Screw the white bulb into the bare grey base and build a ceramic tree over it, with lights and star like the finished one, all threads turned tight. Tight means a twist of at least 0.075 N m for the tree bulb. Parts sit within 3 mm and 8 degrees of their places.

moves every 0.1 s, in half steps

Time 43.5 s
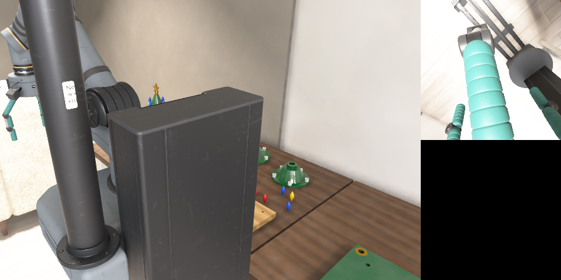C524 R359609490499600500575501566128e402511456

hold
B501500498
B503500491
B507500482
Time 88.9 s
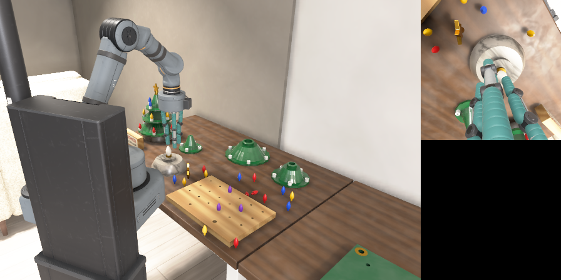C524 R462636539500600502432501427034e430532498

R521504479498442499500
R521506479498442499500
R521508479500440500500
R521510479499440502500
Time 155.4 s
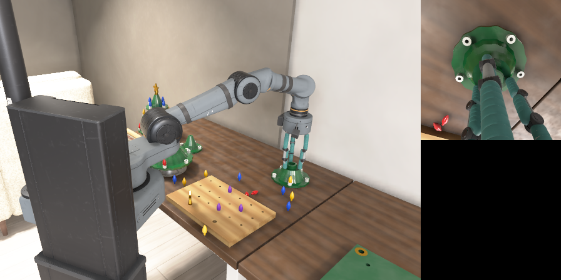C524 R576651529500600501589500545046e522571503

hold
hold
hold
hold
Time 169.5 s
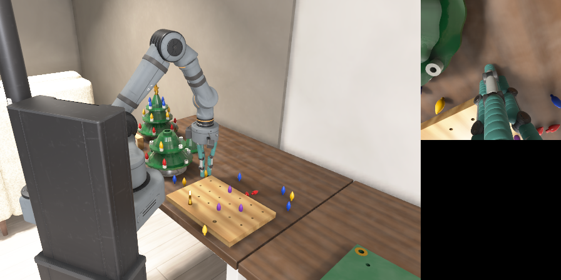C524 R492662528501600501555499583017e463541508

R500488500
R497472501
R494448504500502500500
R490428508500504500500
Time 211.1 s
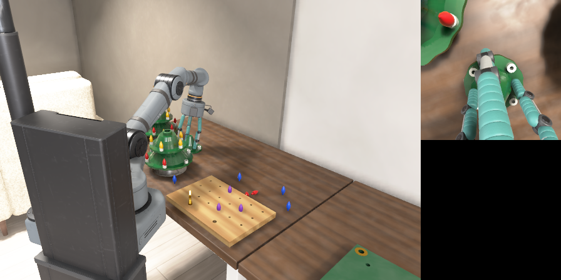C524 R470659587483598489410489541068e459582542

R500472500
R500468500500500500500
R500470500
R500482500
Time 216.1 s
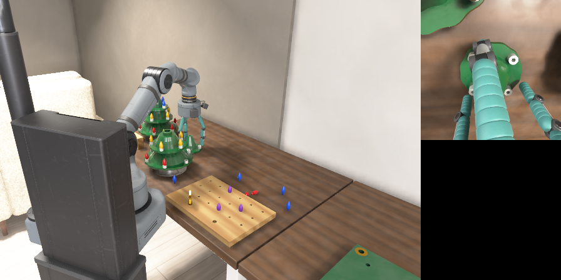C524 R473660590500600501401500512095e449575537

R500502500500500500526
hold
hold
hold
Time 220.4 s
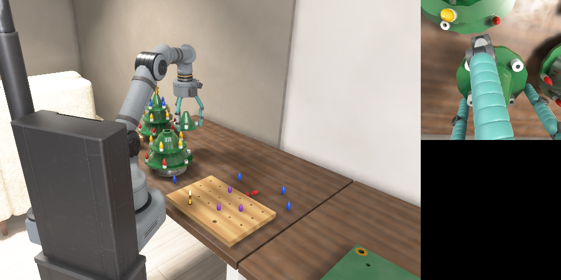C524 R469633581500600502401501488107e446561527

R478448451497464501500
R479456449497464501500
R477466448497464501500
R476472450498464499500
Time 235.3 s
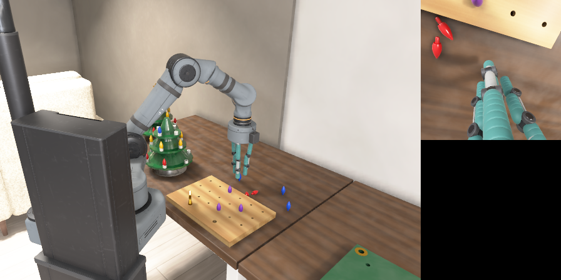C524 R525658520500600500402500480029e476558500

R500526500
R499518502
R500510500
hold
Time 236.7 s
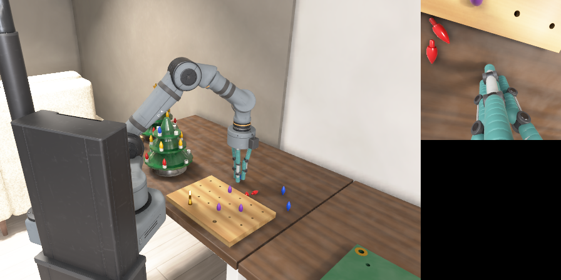C524 R525662520500600501402500480017e476561500

R497474501
R490452502500496500500
R480434506500490500500
R456422515500476500500
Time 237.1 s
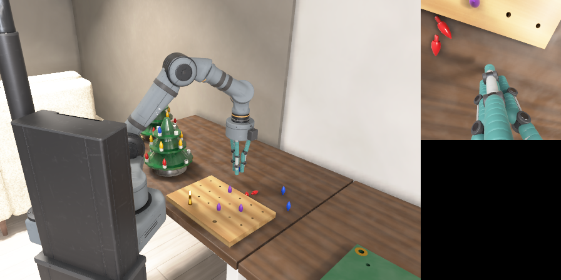C524 R523652521501600501403501476017e471556499

R430418524500464500500
R413418529499458502500
R404422529497452501500
R401430530497450501500
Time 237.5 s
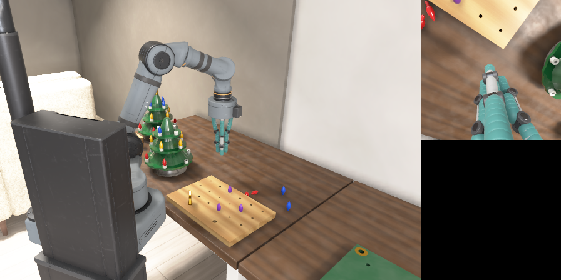C524 R505634526502600501415503448017e454547497

R398434533498448504500
R395438534498448504500
R397446535498448504500
R405458532499452502500
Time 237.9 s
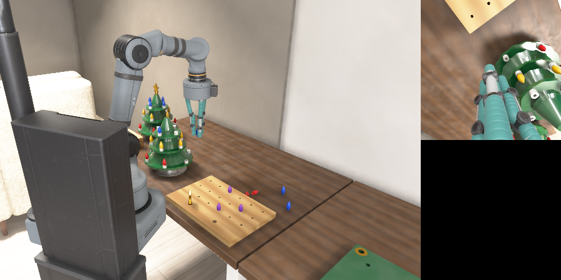C524 R483621533501600501441502419017e438543493

R417468529499458502500
R431480522499466502500
R447492516499472502500
R466504511499482502500
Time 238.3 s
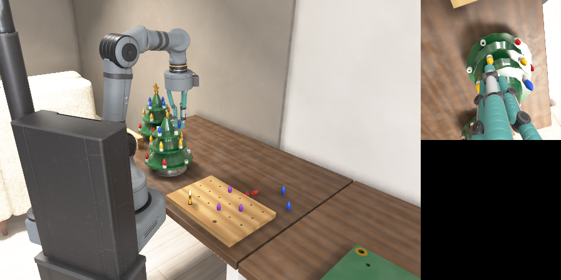C524 R467616538501600501465501406017e430542491

R484510506501492503500
R495510502
hold
hold
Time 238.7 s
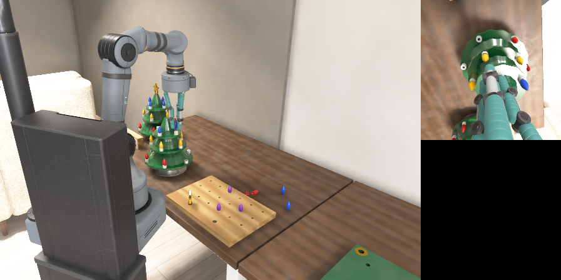C524 R465617539500600501468501405017e430542491

hold
hold
R500504500
R500510500
R500512500
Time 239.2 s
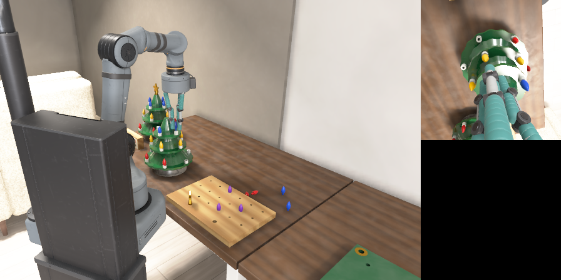C524 R465618539500600501468501405017e430542491

R500510500
R500510500
R500510500
R500510500
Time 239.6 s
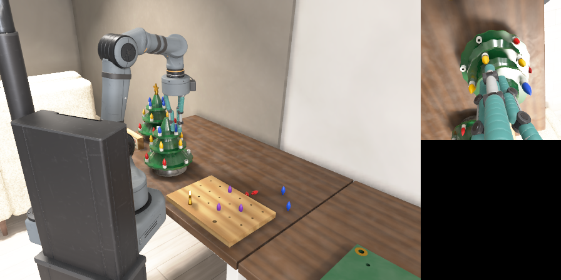C524 R465621539500600501468501405017e430542491

R500508500
hold
hold
hold
R500500500498500499512
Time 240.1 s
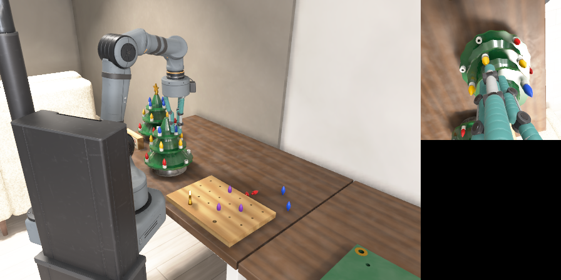C524 R465622539500600501468501405017e430542491

hold
hold
hold
hold
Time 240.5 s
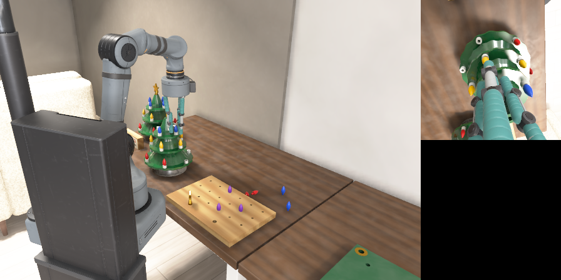C524 R465622539500600501468501405029e430542491

hold
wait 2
R500488500
R503476499
R513464495
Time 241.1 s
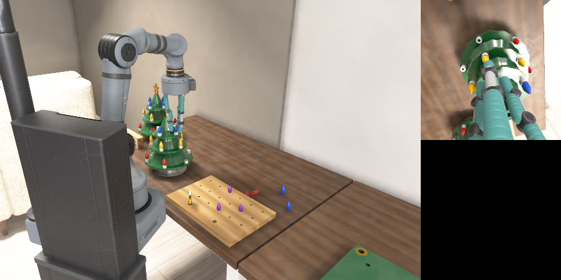C524 R465620539500600501468501405029e430542491

R527458488
R556470477
R584488465
R603508456
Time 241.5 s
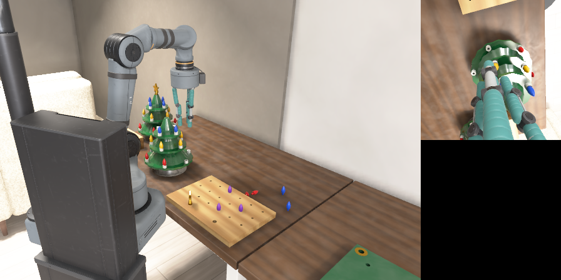C524 R477613534501600501468501405029e436542491

R611522453
R611534453
R613538454
R610542455
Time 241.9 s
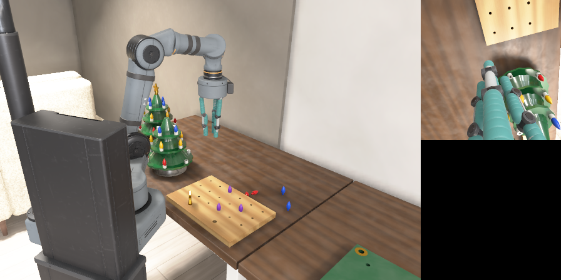C524 R501619524500600500468500405029e451544493

R608546454e578520507
R608548454501500498500e582526504
R607548456
R607552458
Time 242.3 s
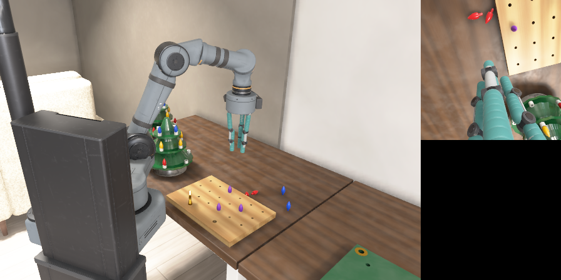C524 R525630514500600501468500405029e470549494

R605554457
R604554459
R601556460
R593554465
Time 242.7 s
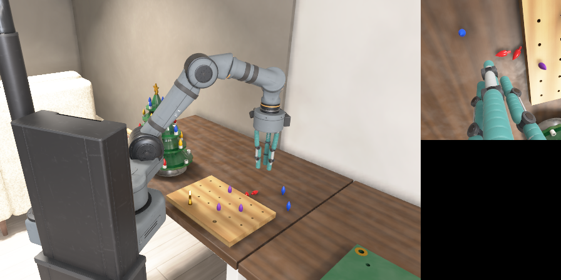C524 R548642504499600500468500405029e492557491

R580548468
R563542476
R549534483
R530524492
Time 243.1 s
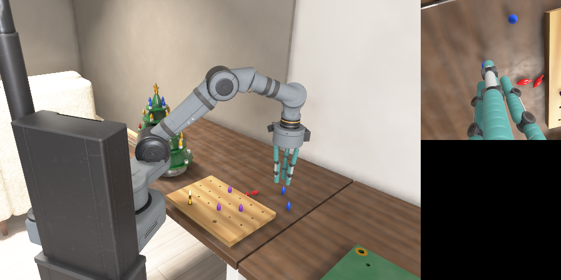C524 R562651498500600500468500405029e506565488

R517516497
R506508501
hold
hold
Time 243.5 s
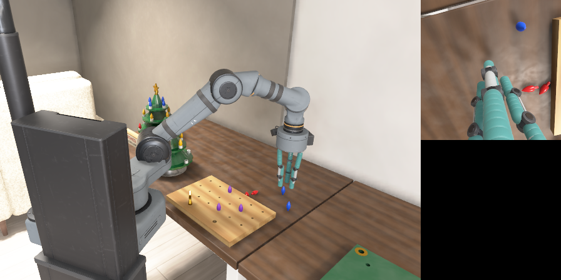C524 R565654498500600501468501405029e507567488

hold
R500510500
R500522500
R500530500
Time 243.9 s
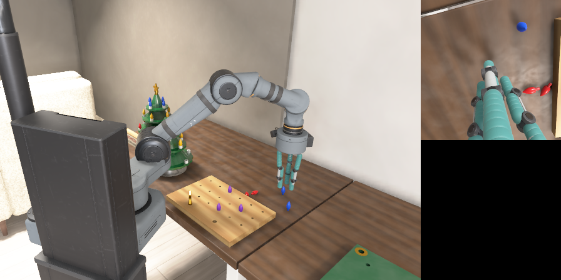C524 R564656498501600501468501405029e508567488

R500532500
R500528500
R500518500
R500508500
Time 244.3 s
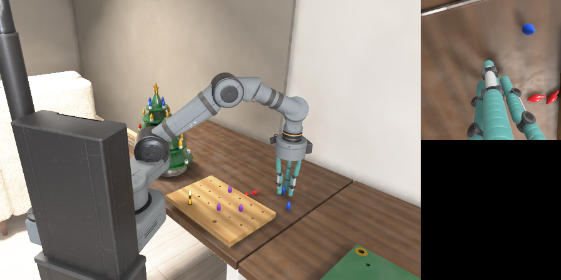C524 R565662498501600501468501405029e509570489

hold
hold
R500500500500498500485
hold
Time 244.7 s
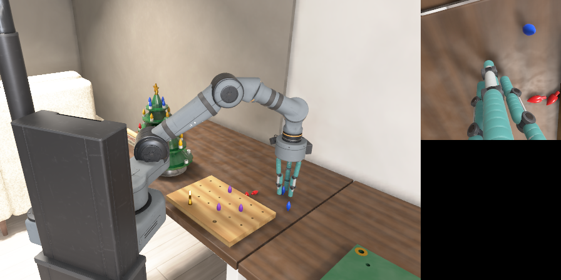C524 R565662498501600501469501405028e509570489

R500500500500500500500
hold
hold
hold
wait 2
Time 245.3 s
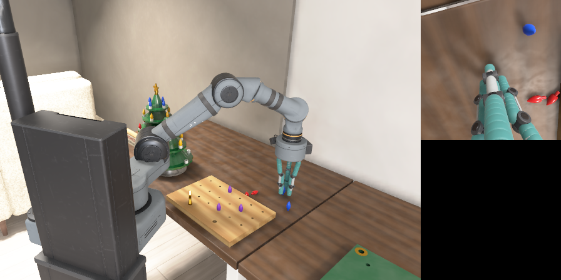C524 R565662498501600501468501405017e509570489

R500488500
R497472501
R489448506500496500500
R474428515500488500500
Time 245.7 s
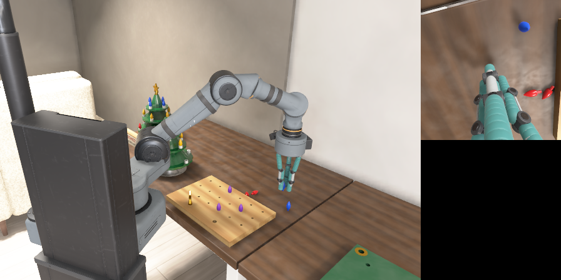C524 R564656498501600501470501405017e506567488

R446420533500476500500
R420422547499466502500
R402430557499458502500
R396440561498454504500
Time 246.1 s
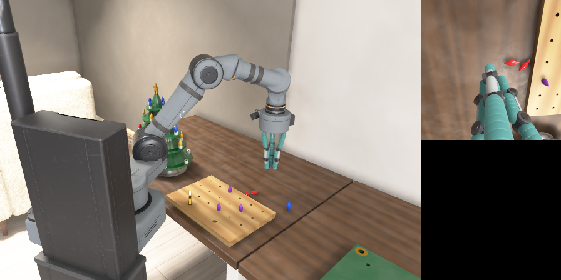C524 R548639507502600502493502400017e490555492

R392448561498452504500
R391452563498452504500
R388456564499452502500e413476518
R387460566499450502500e416482517
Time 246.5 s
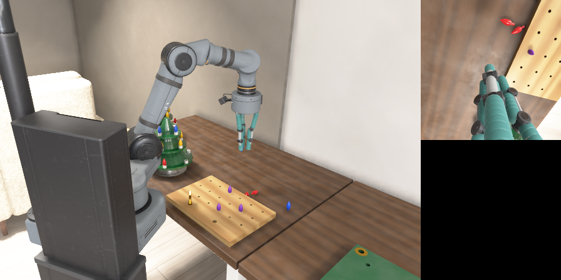C524 R528629519502600501524501403017e470548495

R385464565499450502500
R387466566498450504500
R386468567498450504500
R386472567499450502500
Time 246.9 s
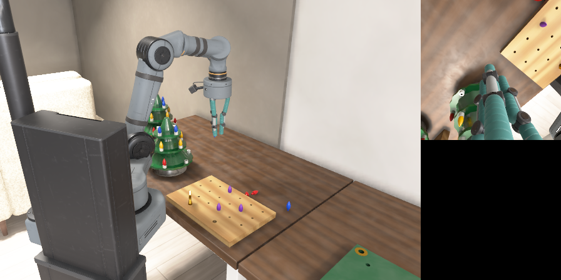C524 R500620535501600501562500422017e453544497

R385476567501450503500
R388478564501450503500
R399484560499454502500
R408492553502460501500
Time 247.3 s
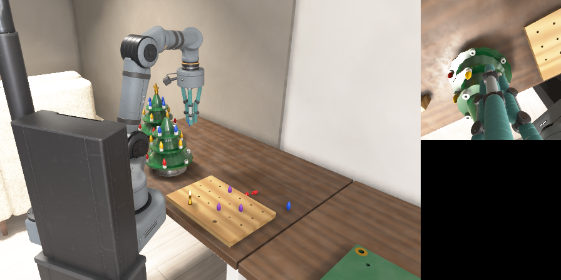C524 R475615549500600501586500450017e443544499

R426500543502468501500
R444504532501476503500
R464508521501484503500
R482512512502492501500
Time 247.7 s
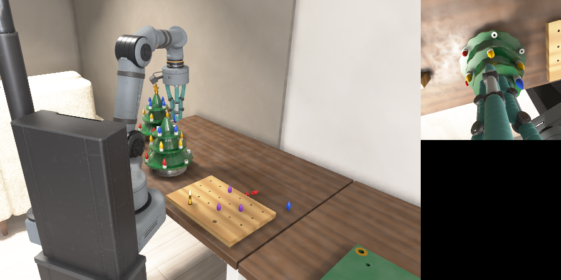C524 R462616556500600501595501467017e438544502

R494508504
R499502502500500500500
hold
R500500500
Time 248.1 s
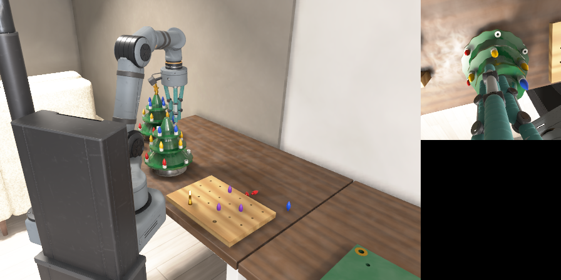C524 R462617557500600501595501468017e438544502

hold
R500504500
R500508500
R500510500
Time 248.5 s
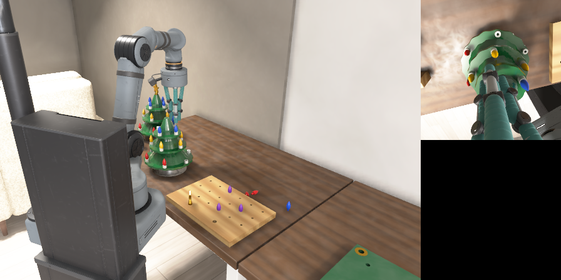C524 R461618557500600501595501468017e438544502

R500510500
R500510500
R500510500
R500510500
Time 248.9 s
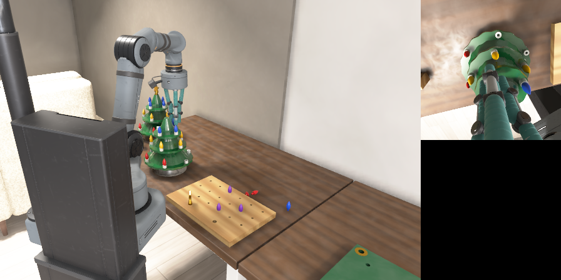C524 R461620557500600501595501468017e437544502

R500510500
hold
hold
hold
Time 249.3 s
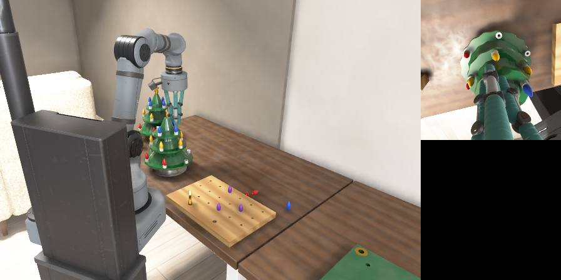C524 R461622557500600501595501468017e437545502

R500500500498500499512
hold
hold
hold
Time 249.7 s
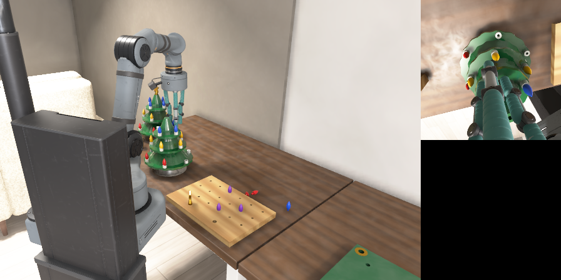C524 R461622557500600501595500468029e437545503

hold
hold
R500488500
R503472499
R512452492
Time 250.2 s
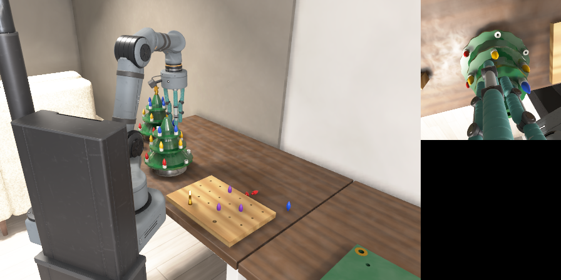C524 R462619557500600501595500468029e438544502

R524440480
R551448459e518494480
R577468440e525494474
R594490426
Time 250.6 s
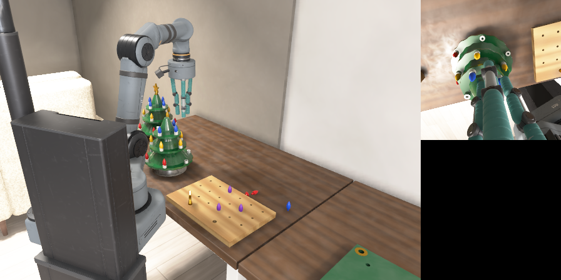C524 R472608549500600501595500468029e442543498

R604510420
R604524420
R601532421
R600538420
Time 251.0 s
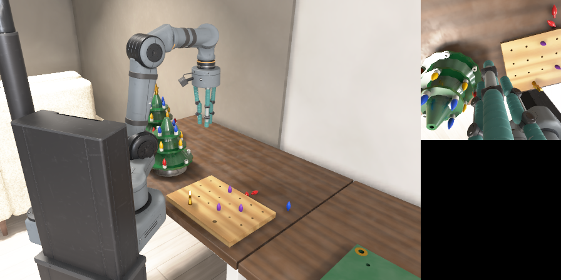C524 R495612531500600501595500468029e451542492

R601542422
R598544423
R598548423
R598550423
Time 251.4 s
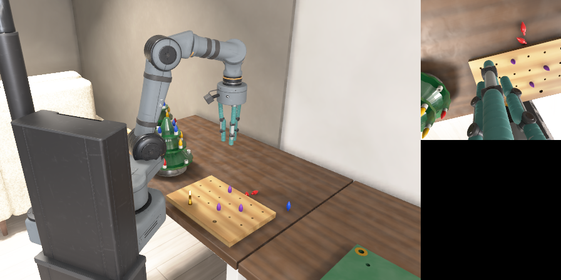C524 R517622514500600501595500468029e464543489

R597552425501500498500
R597554425
R594554426
R594556426
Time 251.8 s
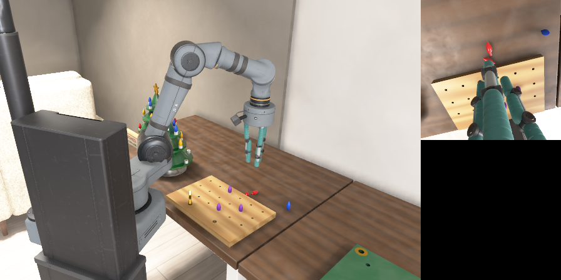C524 R538634498500600501595501468029e482547485

R594558428
R589558435e581540475
R578554443
R562544455
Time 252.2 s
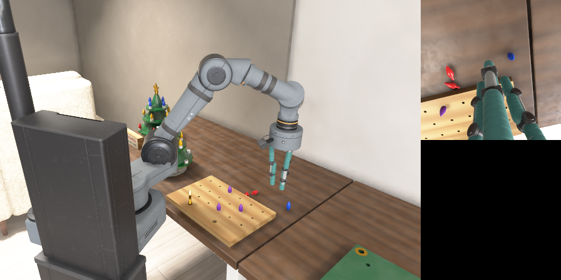C524 R555646484499600501595501468029e501555478

R548536467
R531526479
R517518490
R508508497
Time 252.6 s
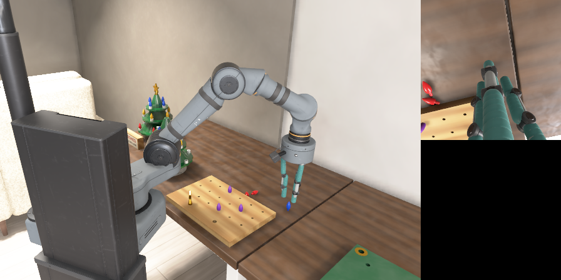C524 R564653477500600501595500468029e509559475

hold
hold
hold
R499510502
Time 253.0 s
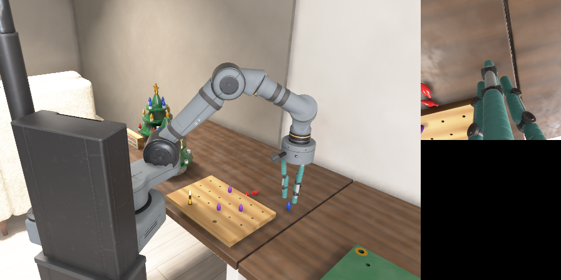C524 R565654477501600501595499468029e509559475

R499522502
R500530500
R500532500
R500526500
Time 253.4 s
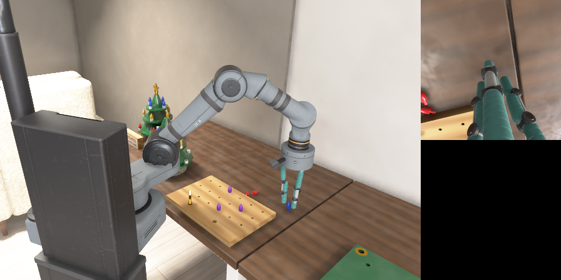C524 R565659477501600501595500468029e510562476

R499518502
R500510500
hold
hold
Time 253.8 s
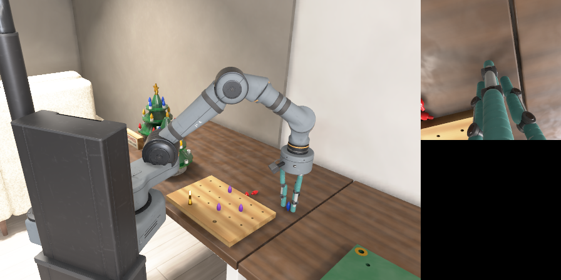C524 R565662477501600501595499468029e511563476

R500500500500500500484
hold
hold
hold
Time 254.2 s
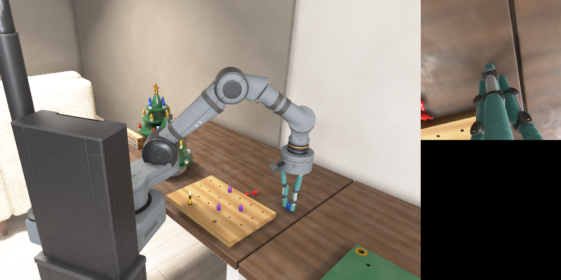C524 R565662477501600501595499468018e511563476

hold
hold
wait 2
R500486500
R497470501
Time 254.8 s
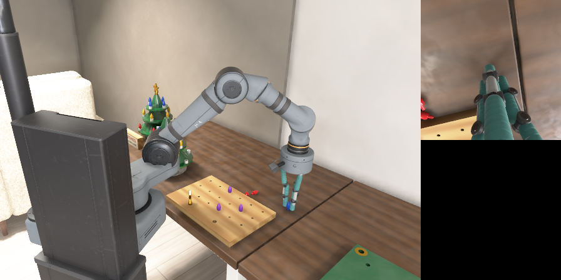C524 R565662477501600501595500468017e511562476

R488454508500496500500
R473442516500490500500
R450432534499480502500
R427428546499472502500
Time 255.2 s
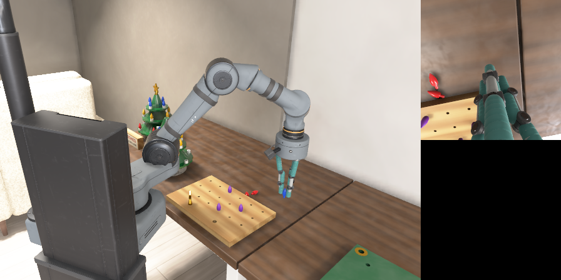C524 R561651480502600501596499473017e502555478

R412428555499468502500
R405430560499466502500
R401432563498464504500
R399436564498462504500
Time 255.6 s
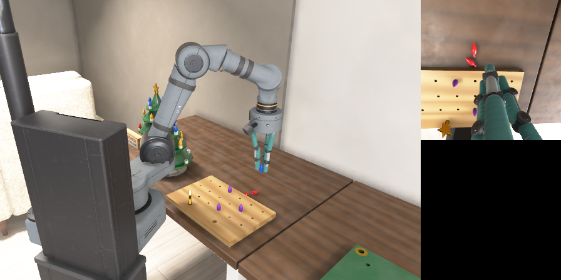C524 R541635492502600501600498498017e481546483

R399440564498462504500
R398442566500462504500
R396444565500460504500e419490510
R396448565499460502500
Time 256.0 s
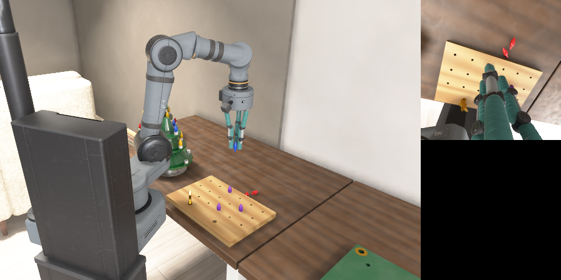C524 R516620508501600501595498530017e461542485

R395450569499462502500
R395452569499460502500
R395454569499460502500
R393458568499460502500
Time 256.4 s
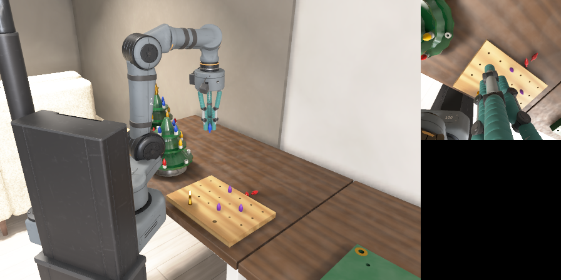C524 R493609522502600501582498557017e447541484

R390462569501458503500
R389466571500458504500
R389472571500458504500
R391480572501458503500
